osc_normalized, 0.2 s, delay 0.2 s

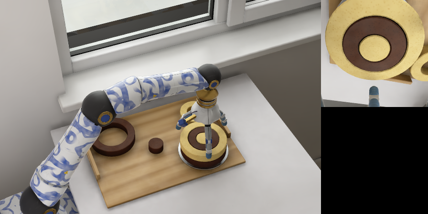R 602 -60 90, 1 0 -100, 47 88 1, 142, tips 0 -83 146, 75 42 145, -73 41 146. Base. Camera -134 -906 1379, 39 57 -72, 82 -57 -1

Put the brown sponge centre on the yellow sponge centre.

[0.000, 0.000, 0.003, 0.000, 0.000, 0.000, -1.00, 0.000, 0.000, 0.000, 0.000, 0.000, 0.000, 0.000, 0.000, 0.000, 0.000, 0.000, 0.000]
